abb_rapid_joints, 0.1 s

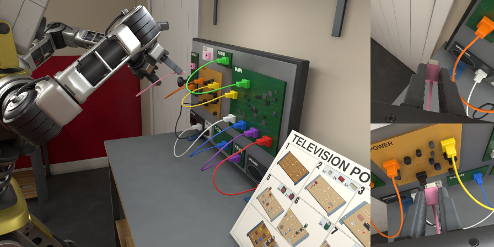R joints 125 4 -107 80 -102 87 -86, 561 -16 335, 71 -28 -65, -36 -93 0, 17. L joints 119 35 -113 99 -112 69 -99, 591 173 253, 70 13 -71, 19 -98 1, 17. Torso joints 384. Base. Camera -66 -872 524, 58 74 -35, 79 -61 1
T_ROB_R: MoveAbsJ [125.5,3.6,-106.7,80.0,-102.3,86.9,-85.7], vmax, fine, tool0;
T_ROB_R: g_MoveTo 16.8;
T_ROB_L: MoveAbsJ [119.1,34.9,-112.9,98.8,-112.2,68.6,-99.5], vmax, fine, tool0;
T_ROB_L: g_MoveTo 16.8;
Set_torso [383.8];
Set_base [0.0,0.0,0.0];

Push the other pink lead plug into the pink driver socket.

T_ROB_R: MoveAbsJ [123.8,-0.2,-106.0,65.7,-102.4,83.0,-97.1], vmax, fine, tool0;
T_ROB_R: g_MoveTo 0.0;
T_ROB_L: MoveAbsJ [119.0,34.6,-109.7,91.0,-105.7,62.4,-116.5], vmax, fine, tool0;
T_ROB_L: g_MoveTo 0.0;
